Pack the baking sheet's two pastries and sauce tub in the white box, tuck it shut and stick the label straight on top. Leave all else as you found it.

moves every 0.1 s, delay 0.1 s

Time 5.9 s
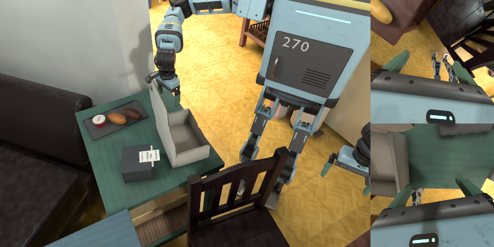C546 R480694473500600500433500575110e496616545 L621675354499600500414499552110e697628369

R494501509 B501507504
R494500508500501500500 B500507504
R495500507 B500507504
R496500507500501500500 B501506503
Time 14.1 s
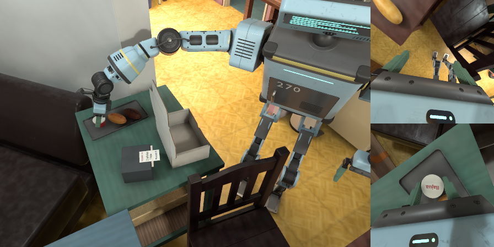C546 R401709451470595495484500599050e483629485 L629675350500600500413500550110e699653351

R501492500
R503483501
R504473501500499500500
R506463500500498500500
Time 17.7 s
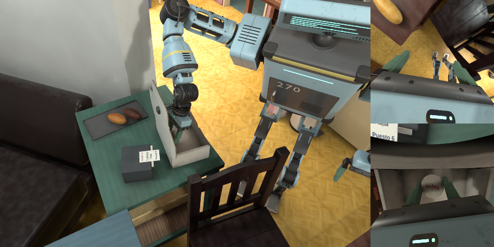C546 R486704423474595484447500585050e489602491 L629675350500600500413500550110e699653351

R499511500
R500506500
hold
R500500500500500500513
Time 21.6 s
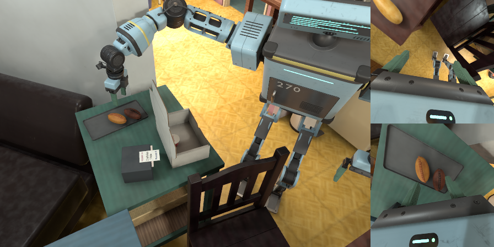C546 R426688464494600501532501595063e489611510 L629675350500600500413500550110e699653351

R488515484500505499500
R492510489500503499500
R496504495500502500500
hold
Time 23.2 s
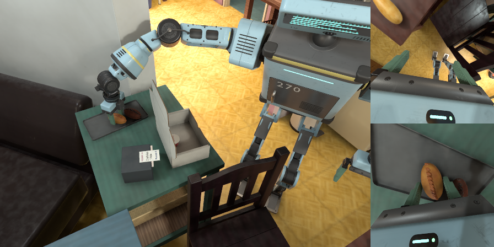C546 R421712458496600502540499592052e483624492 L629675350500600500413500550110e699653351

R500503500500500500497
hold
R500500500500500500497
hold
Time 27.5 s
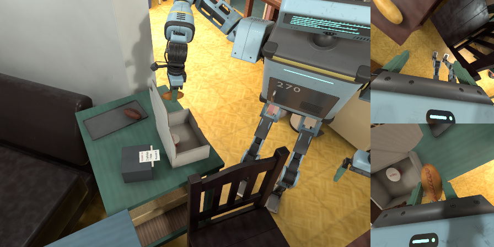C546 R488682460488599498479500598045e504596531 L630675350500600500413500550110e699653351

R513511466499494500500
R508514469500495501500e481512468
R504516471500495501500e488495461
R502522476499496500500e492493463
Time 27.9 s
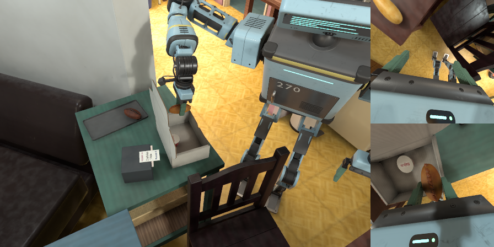C546 R494688446487599496470500595045e494604518 L629675350500600500413500550110e699653351

R499530485499497500500e492503471
R497536495
R496536501
R497531503
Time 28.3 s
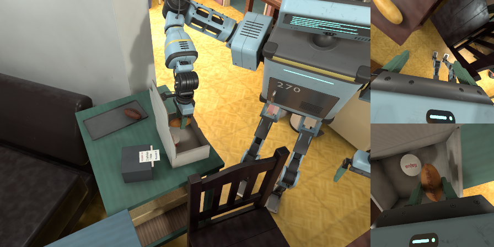C546 R494701438487599496466500594045e490604505 L629675350500600500413500550110e699653351

R499523502
R500515501
R500508501
hold
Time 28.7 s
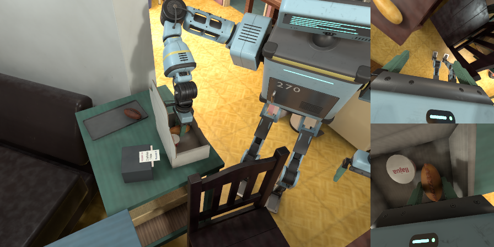C546 R493711439487599495466500594045e488609501 L629675350500600500413500550110e699653351

R500500500500499500508
hold
hold
hold
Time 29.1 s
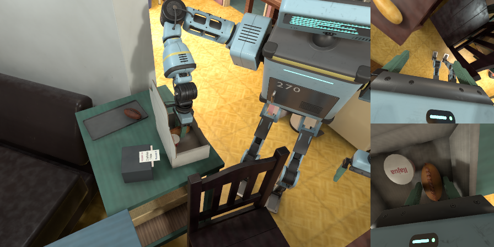C546 R493712439487599495465500594053e487609501 L629675350500600500413500550110e699653351

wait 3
R500496500
R501490500
R502481499
R503471496500501500503
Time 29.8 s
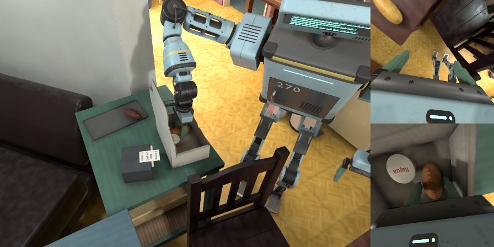C546 R493710439487599495465500594053e488608502 L629675350500600500413500550110e699653351

R505465489
R508465481500502499510
R511469477500505499500
R513475477500508498500
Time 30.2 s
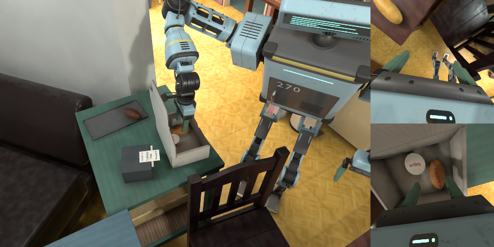C546 R496696435488599495467501594063e491601502 L629675350500600500413500550110e699653351

R511478489500511497500
R508479508500512497500
R502480524500511497500
R496482533500510497500
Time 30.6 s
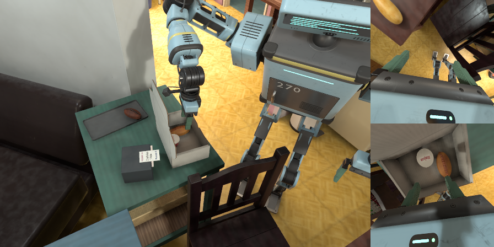C546 R500685431490599497481501598063e493596500 L629675350500600500413500550110e699653351

R493484536500509497500e500530553
R490487532500507498500e502531547
R488489528500505499500e509513535
R487489527501505499500e518488527
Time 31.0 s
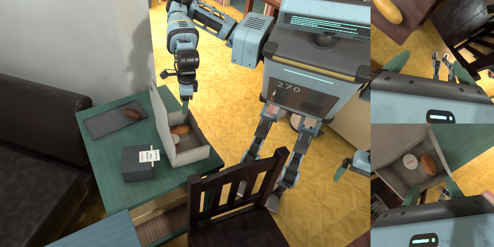C546 R498678445494600497495503600063e494606521 L629675350500600500413500550110e699653351

R481487531501507498500e524478527
R472485536500509498500e526483529
R464485537500510498500e522492527
R460488534501510497500e515496518
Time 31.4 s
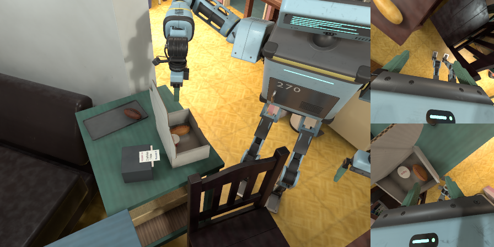C546 R489672458496600497506503600063e503600534 L630675350500600500413500550110e699653351

R457491529501510497500e508499509
R454494525500510498500
R452500520500510498500
R451506515501510498500
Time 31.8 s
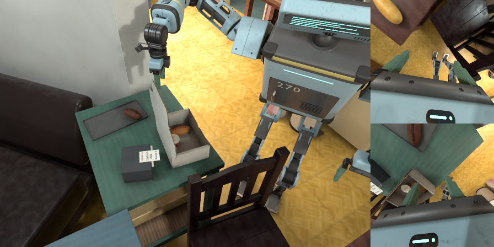C546 R470668472500600497521503598063e508600539 L630675350500600500413500550110e699653351

R452514508501510498500
R455521501500510498500
R462531493500510498500
R470538486500510498500
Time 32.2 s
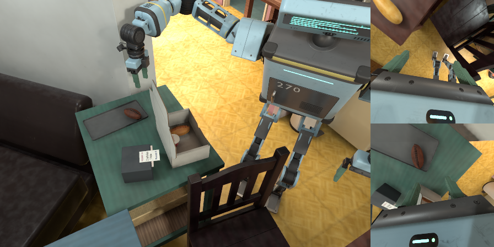C546 R450673476504600497536502593063e499609534 L629675350500600500413500550110e699653351

R478537483500509498500e479560483
R485531485500507499500e486572485 Le500498500
R490527487500506499500e492568484
R493521489500505500500
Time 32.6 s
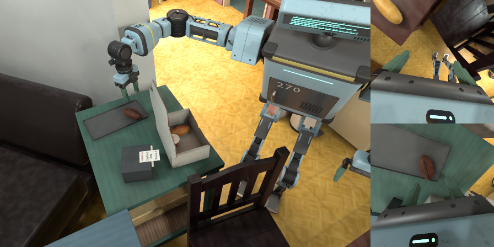C546 R439687470507600496547500588063e490634526 L629675350500600500413500550110e699653351

R495513489500503500500
R498507495
hold
hold
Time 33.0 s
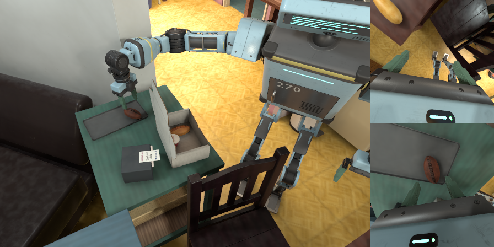C546 R437694466508600495552500586063e489647521 L629675350500600500413500550110e700652351

hold
R500503500501500501497
R500509500501500502496
R501517499501499503500
R501523499502499503497
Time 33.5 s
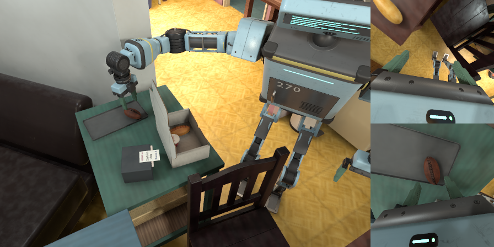C546 R437696466507600496552500586059e489647521 L629675350500600500413500550110e700652351

R501527500502500503500
R501528500501500503500
R501524500
R501519499500500500497
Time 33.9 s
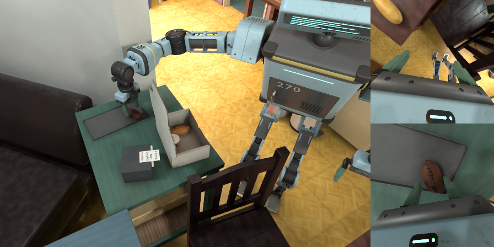C546 R438707466502600499551500586056e490650522 L629675350500600500413500550110e700652351

R500512499500500500496
R500506500
R500502500500500500497
R500501500
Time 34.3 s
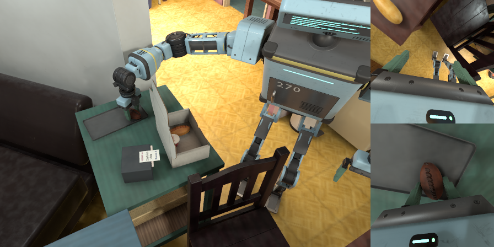C546 R438713466502600499551500586052e490652522 L629675350500600500413500550110e700652351

hold
R500501500500500500497
hold
hold
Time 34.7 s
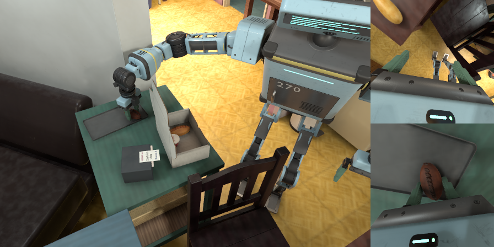C546 R438713466502600499551500586047e490653522 L630675350500600500413500550110e700652351

hold
R500501500500500500497
R500501500500500500509
R500501500500500500497
hold
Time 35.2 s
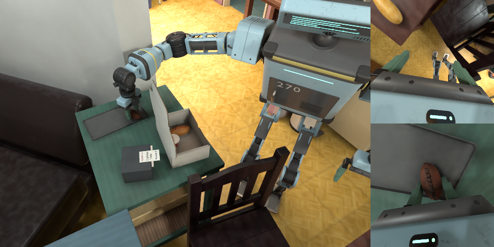C546 R438713466502600499551500586045e490653522 L630675350500600500413500550110e700652351

hold
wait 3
R500497500
R500492500
R497481500500499500500 Le502496500
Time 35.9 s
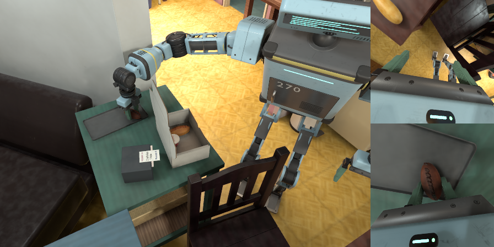C546 R438713466502600499551500586043e490652522 L629675350500600500413500550110e700652351

R495471501500497500500
R492461502500495501500
R492454502500493501500
R493449501500492502500
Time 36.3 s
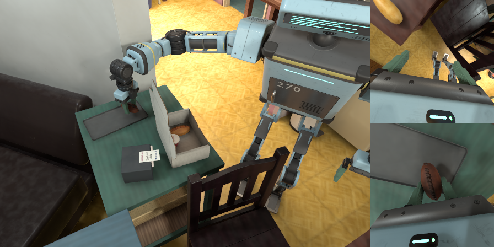C546 R436701467501600499547500588043e490649522 L629675350500600500413500550110e700651351

R497447502500490502500
R504447502500489502500
R511449502500488502500
R520453501500487502500
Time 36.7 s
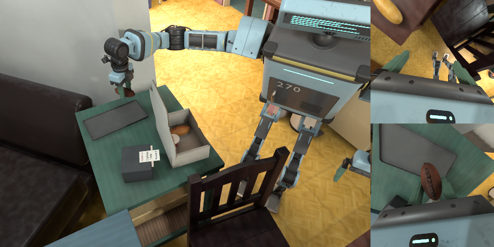C546 R435678467498600499534502594043e488643521 L629675350500600500413500550110e700651351

R528457500500486502500 L500500500501499501497
R536465497500486502500e511458524 L499500500501498501500
R543473494500485502500e515451525 L499500499501496501500e502493499
R548483491500485502500e516462521 L497500499502492502500e505489500
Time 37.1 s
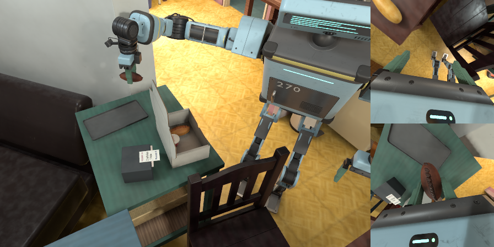C546 R446659467495600498513502599043e491631527 L629675350499600501413499549107e700651351

R550491488500486502500 L496500498504489503495e508490501
R550500483500487501500 L494501498506486504500e508488501
R549508479499487501500 L493501497506484505500e508490501
R546514475499487501500 L493500497506483505500
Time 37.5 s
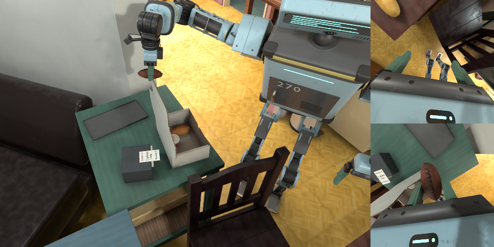C546 R468655462491600498492501600043e496619534 L628675349495600506406493534102e703646351

R543519473500488501500 L494500498506483504495
R536523471500490501500e478556467 L493500498505484504500
R531524470499491501500e482557461 L493501497505485504497
R527525467499490501500e487543460 L493500497506485505500
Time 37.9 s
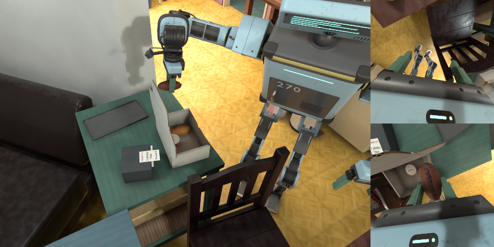C546 R486662451489599496474501597043e490634526 L625675348486598512402485508097e705646351

R525529464500490501500e491528461 L494500497506484505500
R522532462500491502500e493519464 L494500497506483505500
R517534461500491502500e495514465 L493501497506483505495
R513536462500492501500e498517466 L493501497506483504500
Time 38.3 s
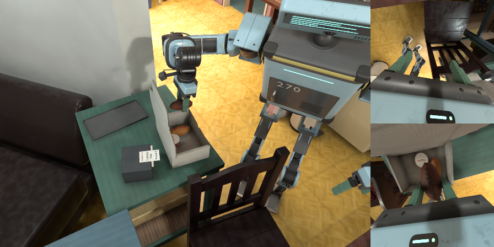C546 R497675436488599494461501592043e486648509 L622675347475596516404478483094e707647352

R510536464499493501500e501520470 L493499496506483505497
R507540471499495500500 L493500496506483505500
R506542479500496500500 L493500496506483505500
R505541487 L493500496505484505500
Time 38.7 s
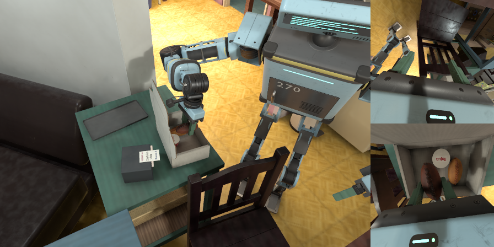C546 R501691420487599493451500587043e486656495 L618675346464592517414475456086e709649354

R503539492 L493500496505484505495
R502531496 L493500496506483505500
R501523499 L493500496507483504497
R500514500 L493500496506483504500
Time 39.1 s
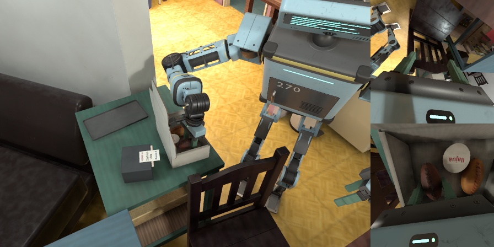C546 R503708416487599493450500586043e488664493 L615675344454587515430474434081e712650355

R500508500 L493500496506483505500
L494500496506483505500
R500501500500500500509 L494499495506484505495
R500500500 L494500495506484505500
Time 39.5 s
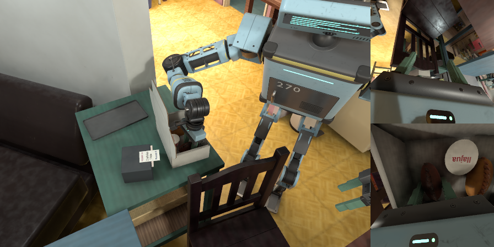C546 R503712416487599493450500586043e489665493 L612675342445583510451477416078e714651356

L493500495505483505497
L493500495505483505500e504497502
R500499500 L494500495506483504500e504498502
R500496500 L494500495506483504500
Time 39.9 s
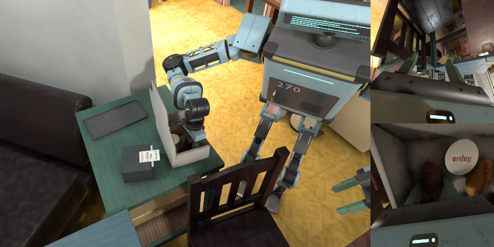C546 R503712416487599492450500586052e489665493 L609675340437578502475483405070e716652358

R501492501 L494500495506483505495
R500482502 L494500495506483505500
R499472504 L495499495506484505500
R498467505 L495500495505485505500
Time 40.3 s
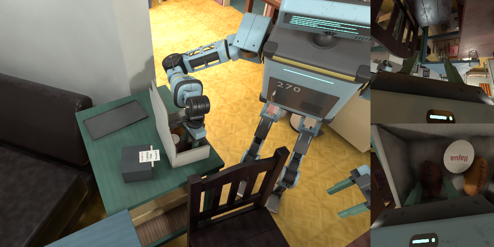C546 R503708416487599492450500586052e488664493 L607675338433574492502491400065e717652358

R497467506 L496500495505486504500
R497473506 L496500497504490503500
R498482505 L498500498502493501500
R499491502
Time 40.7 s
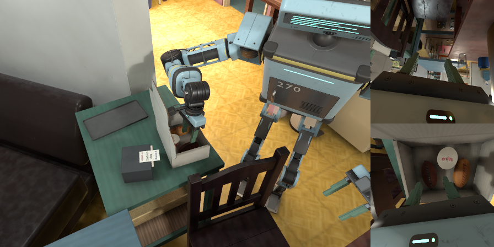C546 R502694419487599492450500586052e486659494 L605675336431571484522499402065e716654359

L500500500500499500500
R500500500
hold
hold
R499497500 L500497500
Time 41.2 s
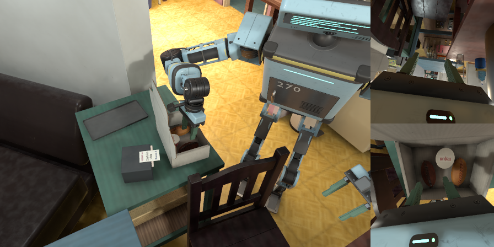C546 R502692419487599492450500586052e486658494 L605675336431571482525500403065e716654359

R499490499499500501500e501494500 L500489500e498498501
R500481499e503489500 L499480500500500501500e496495503
R500474500e505486499 L499474500499500501500e496490504
R500473500500500500500e505485498 L500473500e496486504
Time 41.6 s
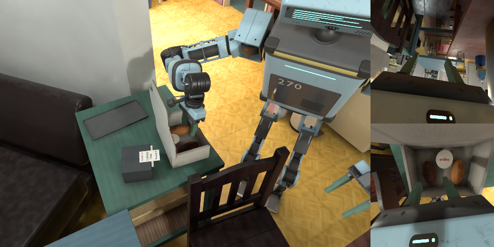C546 R502686419486599491450500586052e487655494 L604668336431570482525500403065e715653359

R500474500e505483499 L500473500e496483504
R500476500499500500500e505481500 L500475500e497482505
R500478500e505480502 L500478500e498481506
R500479500e506480501 L501479500499500500500e499481507
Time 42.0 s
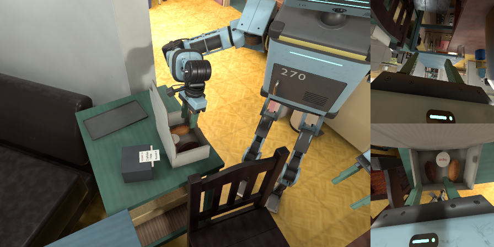C546 R502674419486599490450501586052e489648493 L604656336431570482525499403065e714646361

R501479500e507481501 L500480500e499481507
R500481500e508482501 L500481500e498481508
R500483500e509483502 L500483500501500500500e498482509
R501488501501500500500e510485502 L500489500e498484510
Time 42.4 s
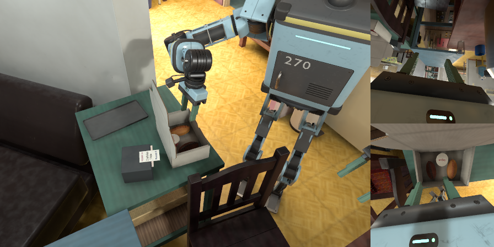C546 R502665419486599490450501586052e492639494 L605647335430569481525498403065e713637364

R501497501502500500500e511491502 L500499501502500499500e497490510
R501503501502500499500e508500500 L500505500e497498506
R500504500 L500505500501500499500
hold
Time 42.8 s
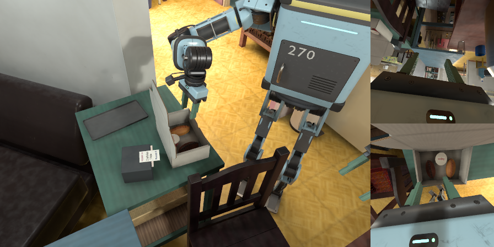C546 R502664420487599493450500587052e496635495 L604647335431570483525501403065e712632368

hold
hold
B500500498
B500498490
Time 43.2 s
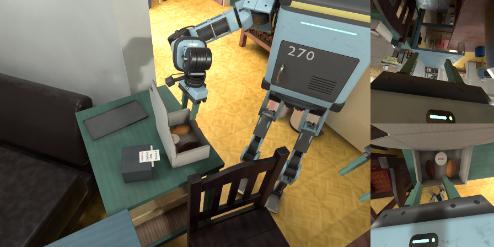C546 R502664419487599492450500587052e496636494 L604647336431571483525501403065e712633368

B499495478
B498492464
B498489452
B497487442
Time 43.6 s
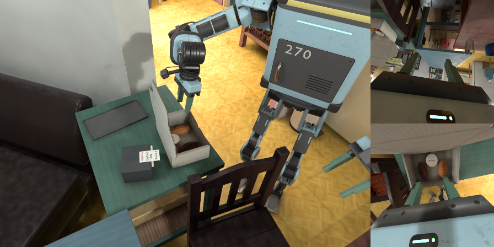C546 R496664431486599494457500590052e496636504 L592646340430571489517501401065e704633364

B497486435
B496485429
B496484426
B496484426
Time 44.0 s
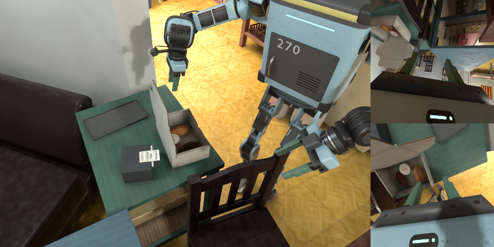C546 R485664464485599496476500597052e500636534 L560646355429571503497501400065e676633356

B497485428
B497486433
B497487440
B497489449
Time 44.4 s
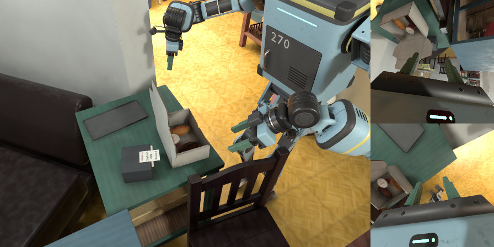C546 R481664500485599499497500600052e511636565 L531646377432571518475501403065e644633354

B498491459
B499494472
B500497485
hold
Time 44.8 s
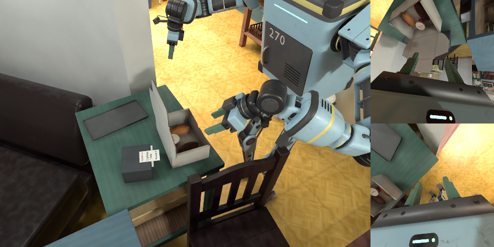C546 R483664519485599501508500600052e520636583 L519646391434571525465500406065e626633356

hold
hold
hold
hold
